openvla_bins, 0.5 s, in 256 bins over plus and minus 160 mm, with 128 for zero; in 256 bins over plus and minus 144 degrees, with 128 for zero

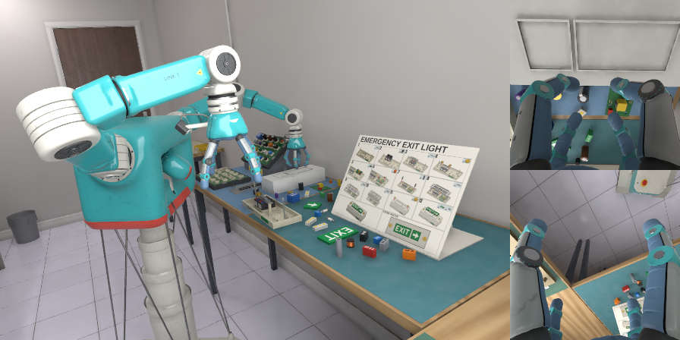R -46 7 699, 12 96 25, 70 -26 66, 126, tips 0 -73 123, 72 0 123, 0 72 123, -72 0 123. L 195 -27 1540, 11 96 25, 28 -27 92, 51, tips 0 32 123, 32 0 123, 0 -32 124, -32 0 123. Base. Camera 486, -11 -96 -25

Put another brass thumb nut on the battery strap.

128 128 127 128 128 128 255 128 128 128 128 128 128 128 128 128 128 128 128 129 129 127 128 128 128 105 128 128 128 128 128 128 128 128 128 128 128 128 201 128 116
